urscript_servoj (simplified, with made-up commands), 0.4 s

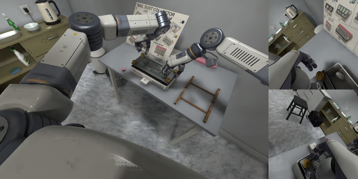R joints 86 25 -85 81 115 -69 -55, 543 -1 115, 0 0 -100, -26 97 0, 34, tips 15 22 124, 24 72 125, 6 71 125, -10 40 65, -22 40 58. L joints 95 20 -101 64 65 -99 113, 691 209 116, 0 -1 -100, -34 -94 1, 34, tips 16 -22 124, 23 -71 125, 6 -71 125, -10 -40 66, -22 -39 59. Torso joints 599. Base. Head 23 54. Camera 118 28 520, 54 23 -81, 39 -92 0
right: servoj([1.4996, 0.4368, -1.4865, 1.4107, 2.0076, -1.2037, -0.9516])
right: rq_move(164)
right: set_thumb([0.015, 0.022, 0.124])
right: set_index([0.024, 0.072, 0.125])
right: set_middle([0.006, 0.071, 0.125])
right: set_ring([-0.010, 0.040, 0.065])
right: set_little([-0.022, 0.040, 0.058])
left: servoj([1.6574, 0.3438, -1.7593, 1.1140, 1.1311, -1.7218, 1.9700])
left: rq_move(164)
left: set_thumb([0.016, -0.022, 0.124])
left: set_index([0.023, -0.071, 0.125])
left: set_middle([0.006, -0.071, 0.125])
left: set_ring([-0.010, -0.040, 0.066])
left: set_little([-0.022, -0.039, 0.059])
set_torso([0.599])
set_base([0.000, 0.000, 0.0000])
set_head([0.3983, 0.9487])

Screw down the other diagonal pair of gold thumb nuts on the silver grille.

right: servoj([1.4913, 0.4179, -1.4762, 1.3863, 2.0272, -1.2496, -1.0150])
right: set_index([0.024, 0.071, 0.125])
right: set_ring([-0.010, 0.040, 0.066])
right: set_little([-0.021, 0.039, 0.059])
left: servoj([1.6486, 0.3016, -1.7592, 1.0408, 1.1370, -1.7503, 2.0023])
left: set_index([0.023, -0.072, 0.125])
left: set_ring([-0.010, -0.041, 0.066])
set_base([0.000, 0.000, 0.0004])
